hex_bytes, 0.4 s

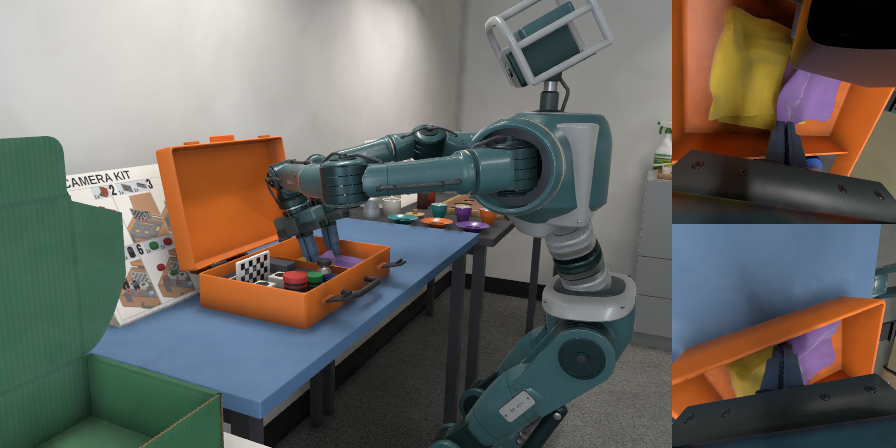R 0 369 1387, 23 94 -24, 84 -32 -44, 3. L -46 370 1294, 33 94 -9, 84 -34 -43, 2. Base. Camera 417, 0 21 98, 100 -1 0

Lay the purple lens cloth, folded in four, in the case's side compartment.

8007DD8078107FB7FDF657FB7E1804800800800F82800800800
